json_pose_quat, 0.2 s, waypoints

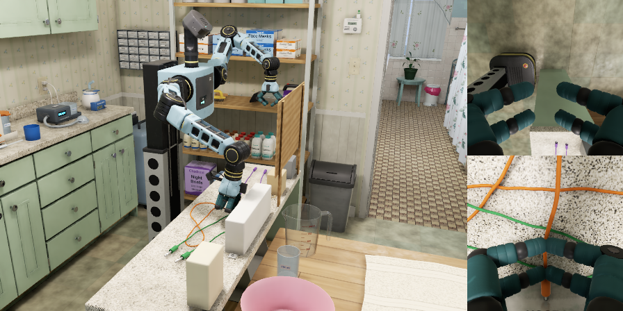R 432 -564 893, -17 0 -99, -1 100 0, 0, tips 19 -5 108, 19 6 108, -19 6 108, -19 -6 108. L 328 338 1056, 0 0 -100, 100 0 0, 22, tips 19 19 109, 19 -19 109, -19 -19 109, -19 19 109. Base. Camera 905 -1812 1563, -32 89 -33, 94 34 1
{"right": {"position": [0.432, -0.564, 0.893], "rotation": [0.084, 0.004, -0.996, 0.002], "gripper": 0.000, "thumb": [0.019, -0.005, 0.108], "index": [0.019, 0.006, 0.108], "middle": [-0.019, 0.006, 0.108], "ring": [-0.019, -0.006, 0.108]}, "left": {"position": [0.328, 0.338, 1.056], "rotation": [0.001, 0.709, 0.705, -0.002], "gripper": 0.022, "thumb": [0.019, 0.019, 0.109], "index": [0.019, -0.019, 0.109], "middle": [-0.019, -0.019, 0.109], "ring": [-0.019, 0.019, 0.109]}, "base": [0.000, 0.000, 0.000]}

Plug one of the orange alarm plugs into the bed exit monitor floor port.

{"right": {"position": [0.442, -0.563, 0.894], "thumb": [0.019, 0.009, 0.095], "index": [0.019, -0.014, 0.087], "middle": [-0.019, -0.013, 0.088], "ring": [-0.019, 0.013, 0.088]}}
